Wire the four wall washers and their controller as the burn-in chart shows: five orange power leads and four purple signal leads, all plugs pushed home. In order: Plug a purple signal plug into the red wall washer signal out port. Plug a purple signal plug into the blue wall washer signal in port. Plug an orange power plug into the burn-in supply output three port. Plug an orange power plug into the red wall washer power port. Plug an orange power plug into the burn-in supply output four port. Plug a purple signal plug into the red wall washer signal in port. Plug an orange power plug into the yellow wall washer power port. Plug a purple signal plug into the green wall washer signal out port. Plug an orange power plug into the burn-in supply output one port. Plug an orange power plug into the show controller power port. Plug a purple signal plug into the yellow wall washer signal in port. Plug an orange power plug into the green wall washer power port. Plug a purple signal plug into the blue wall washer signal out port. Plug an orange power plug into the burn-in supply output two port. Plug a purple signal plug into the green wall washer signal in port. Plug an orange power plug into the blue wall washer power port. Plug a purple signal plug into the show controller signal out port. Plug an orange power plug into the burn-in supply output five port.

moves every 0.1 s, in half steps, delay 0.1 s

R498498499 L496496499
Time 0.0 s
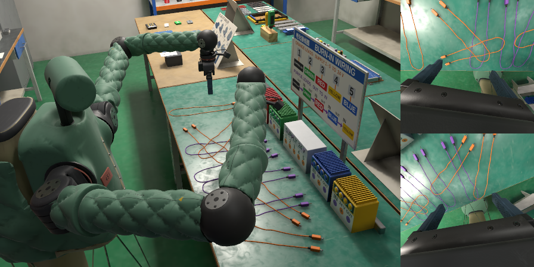C531 R531675519500600500500500400110e502638398 L500684650500600500500500400110e394653714

L496496499
hold
L496500499
L496500501500498500500
L496502501
L496502501500496498500e500490498
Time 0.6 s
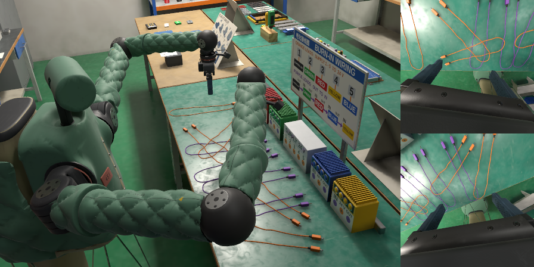C531 R531675519500600500500500400110e502638398 L500685650500600500500500400110e394653714

L496504501500496498500e498490499
R497496497 L495504503500496498500e498492499
L495506503500496498500
L495508503501494498500
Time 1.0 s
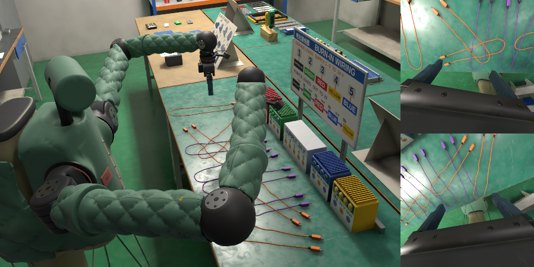C531 R531675519500600500500500400110e502638397 L500686651501600499503499400110e393656714

L495510503502494500500e498496500
L495512503500494500500e498492499
L497512503500492498500e496500501
L497514503500492498500e500502500
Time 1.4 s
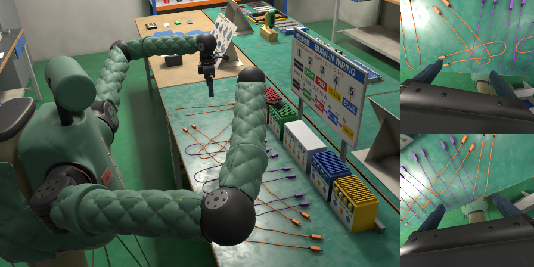C531 R531675519500600500500500400110e502638397 L500689652502600500508499400110e392658715

L497514503500492498500e499508502
L497516503500492498500
L496516501499492496500e502518501
L496516501499492496500e503528503
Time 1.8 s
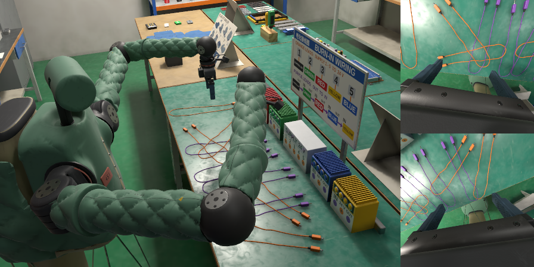C531 R531675519500600500500500400110e502638397 L501693653503600499514499401110e391659715

L500518498499492496500e511536503
L501520498500492498500e516548506
L503520495500492498500e520548505
L502520493500492498500e522552505
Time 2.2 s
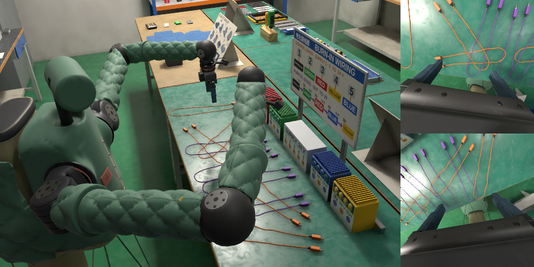C531 R531675519500600500500500400110e502638397 L502698652505600499520498402110e391663715

L504520491499492496500e522554505
L505520486499492496500e524554504
L507518486499492496500e526548504
L508520484500492498500e529546501
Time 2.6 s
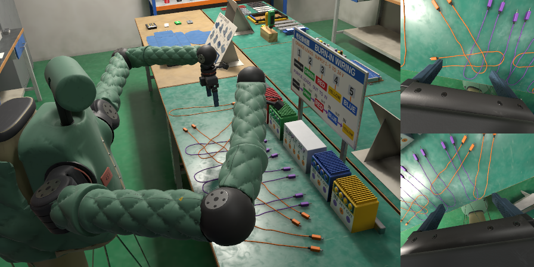C531 R531675519500600500500500400110e502638397 L503702650508600498525496403110e393669716

L510518483499492496500e531542500
L510518481499492496500
L511518479499494496500
L511516479501494496500e534540498
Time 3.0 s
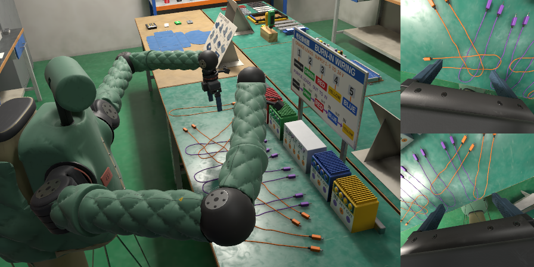C531 R531675519500600500500500400110e502638397 L506707647510599498530495405110e397675716

Re504500507 L513516476501494496500e534534498
L514514474501494496500e537530499
L515514469501494496500e543534498
Re506506509 L519512462501494496500e548526494
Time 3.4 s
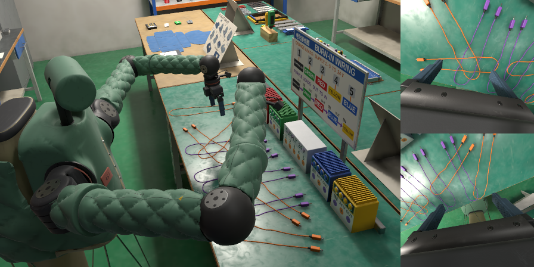C531 R531675519500600500500500400110e501637397 L509710642512599499534495406110e401679716

L518514465501494496500e544522495
L517510469500494494500e540516494
L515510468501496496500e542514494
L515506468503496495500e544512493
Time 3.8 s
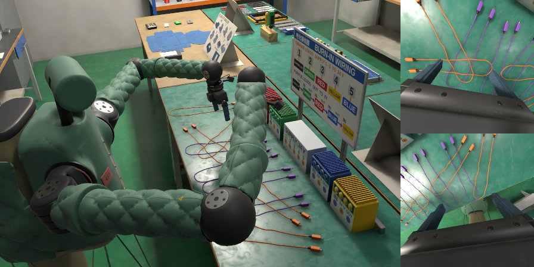C531 R531675519500600500500500400110e501638397 L513714636515599500537494407110e408682715

L515504468503496495500e542510494
L515504468502496493500e541502492
L515502468502496493500e539500492
L515500468502496493500e539500492
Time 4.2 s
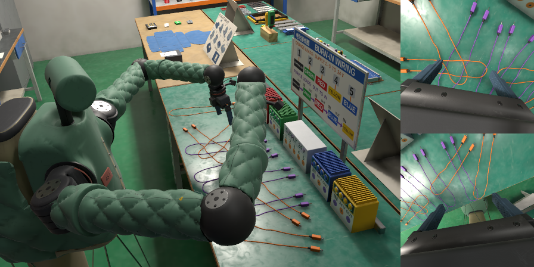C531 R531675519500600500500500400110e501638397 L516715629519598503540495408110e416682713

L514500472503498495500e537498493
L512500472505498495500e541496490
L511498470505496495500e539494492
Re506506509 L512498472505496495500e537490491
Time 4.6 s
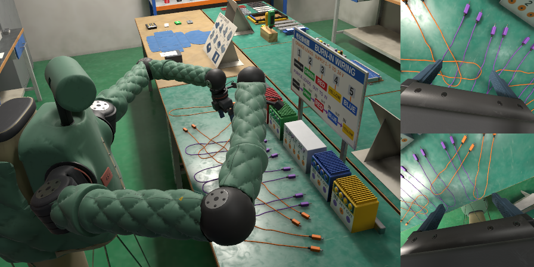C531 R531675519500600500500500400110e501638398 L519716624523597506542496409110e422680712

L512496472504498493500e533486494
L508496475504498493500e533486492
Re506506507 L507494478505498495500e531486490
L509494479505498495500e531486490
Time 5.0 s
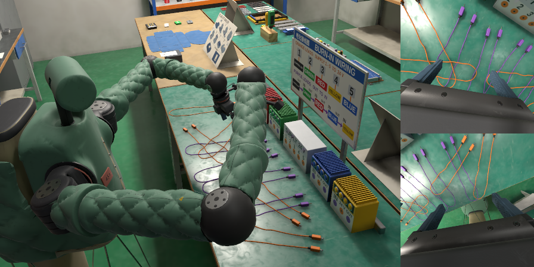C531 R531675519500600500500500400110e502638398 L522716619527596509543497410110e427677710

L509494479505498495500e531486490
L508494482505496495500e529484491
L506492484503496495500e526482489
L506490484503498495500e523482492
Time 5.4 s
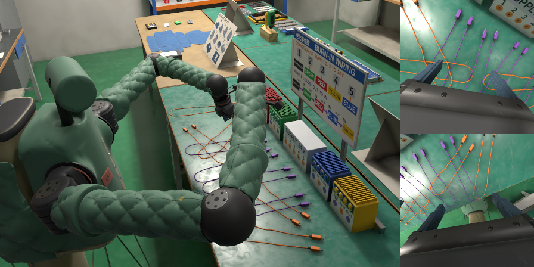C531 R531675519500600500500500400110e501638398 L524715616530595513545498411110e432673709

L505492486505498495500e519482495
L503494487505498495500e521484493
L503494489505498495500e519484493
L503494489503498495500e518482491
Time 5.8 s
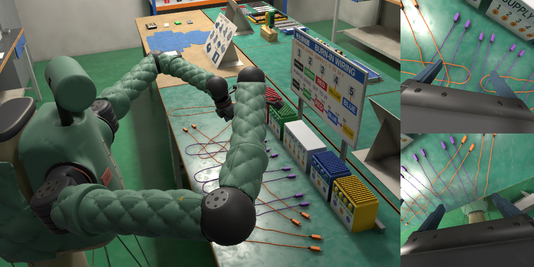C531 R531675519500600500500500400110e502638398 L525714613533593516546499411110e435669708

L502492491503498495500e516486492
L502492491e515490494
L500494494503500497500e513488495
L500492494503498497500e515490494
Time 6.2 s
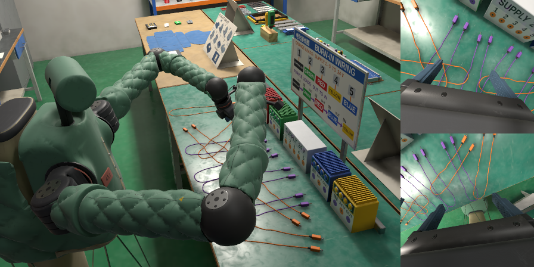C531 R531675519500600500500500400110e502638398 L526714612535592518547499412110e437666707

L500494494503498497500e515492494
L500494494e513492495
L501494496501500498500e509492496
Le507494496
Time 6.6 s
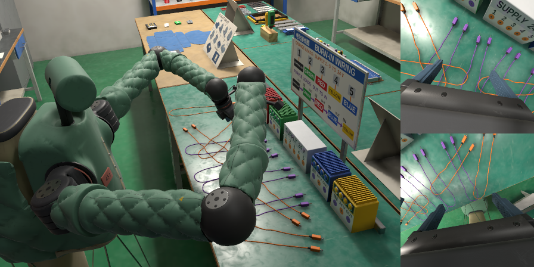C531 R531675519500600500500500400110e502638398 L526713611536591520548500412110e438664706

hold
hold
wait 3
L497494497
L497492495
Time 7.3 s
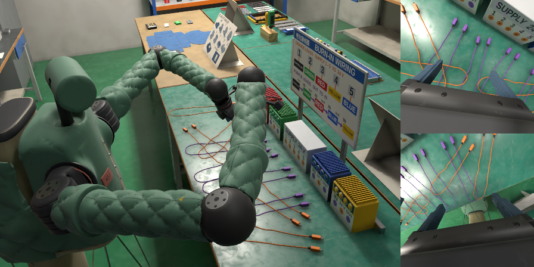C531 R531675519500600500500500400110e502638398 L526713611537591520548500412110e438664706

hold
hold
hold
R510514514501496496460 L506504500502500500460
R523530533500492492460 L516514504502500500460
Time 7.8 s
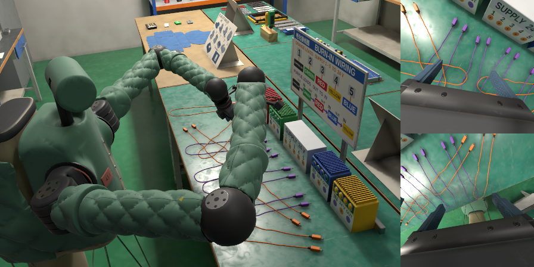C531 R531675519500600500500500400110e502638398 L526712611537591520548500412110e438664706

R538550554501488489460 L528524505500500500460
R548560566500484485460 L535530508500500500460
R551568572502482483460 L539532507500500498460
R551568572502482483464e537536565 L539530507500500498476
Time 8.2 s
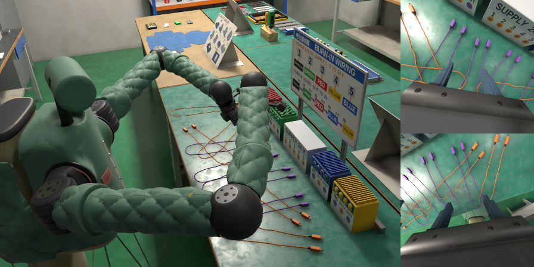C531 R540686531508600500509499400056e509644409 L533718613536591520548500412045e441666705

R551568572504482483500e535538565 L538528505
R551566574504482483500e531534566 L538528505
R551568574506482482500e529540567 L539530507
R551568574506482482500e529548565 L539530509
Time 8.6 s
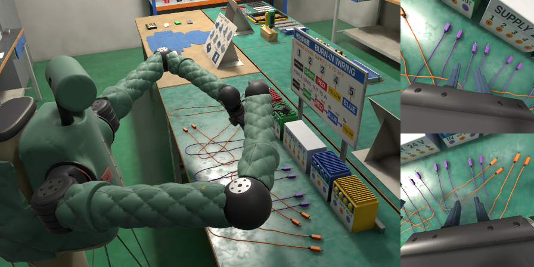C531 R550700546519598504522500402031e515649422 L541725614537591520548500412031e445667703

R553568573506484482500e527550567 L541528508
R551566572506484484500 L541528506e530506486
R551568572506482484500 L539528507e531504484
R551564572506482484500 L539526507
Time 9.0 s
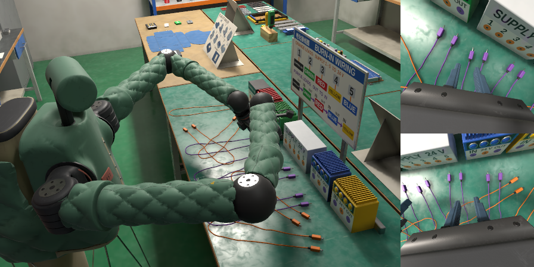C531 R562715561528595510533500406031e519658434 L550732616537591520548500412031e449668701

R548564568506484484500 L539524507
R545556563507486486500 L537520507
R535544549507488488500 L528514505
R525530533 L519510501
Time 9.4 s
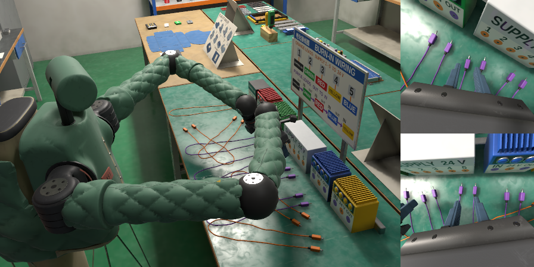C531 R571728575536592517543500410031e522666444 L558737618537591520548500412031e453669699

R512514516 L510502500
R503502505501498498500
hold
hold
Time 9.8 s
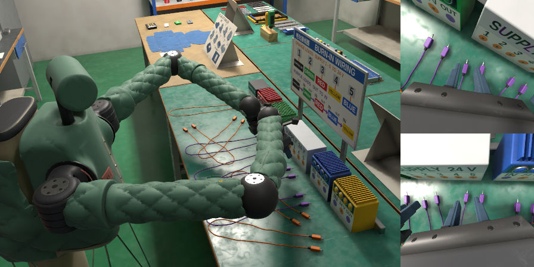C531 R574731579537591519546500411031e522668446 L560739619537591520548500412031e454670699

hold
hold
R497494497
R497492497
hold
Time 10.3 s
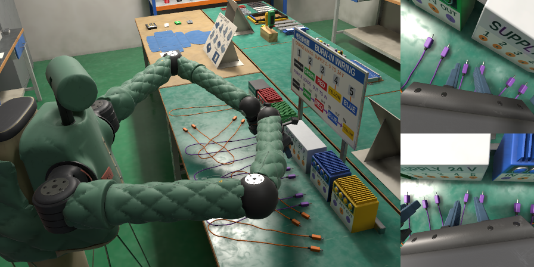C531 R574731579538591519546500411031e522667446 L560739619537591520548500412031e454670699

hold
hold
L498512499500504500500
L495528497500506500500
L496544499500508500500
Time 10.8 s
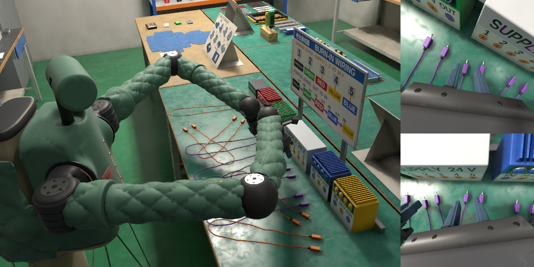C531 R574731579538591519546500411031e522667446 L560742619537591519546500411031e454671699

L497548497500508500500e513514493
L498544499500506500500
L497528497
L498518499
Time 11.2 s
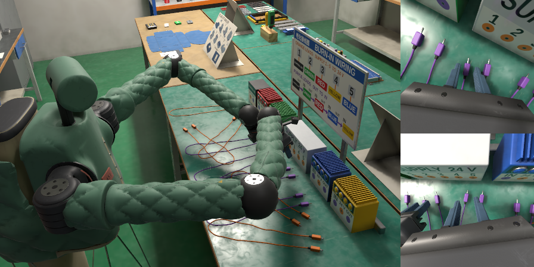C531 R574731579538591519546500411031e522668445 L560751619538591518543500410031e454673699

L498508499
hold
L498498499
L498496499502500500469
hold
